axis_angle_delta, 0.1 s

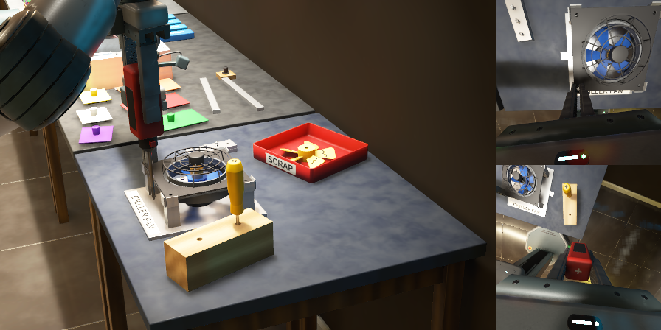R 367 -333 357, 1 0 -100, 17 -99 0, 42. L 457 79 93, 0 0 -100, 12 -99 0, 7. Base. Camera 135 -1433 777, 30 85 -42, 94 -35 -3

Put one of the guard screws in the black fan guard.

right position: 0.0 0.0 0.1; rotation: -0.99 -0.12 0.02 0.1; gripper: 3.1
left position: 0.0 0.0 -0.3; gripper: 0.0
base: 0.0 0.0 0.0
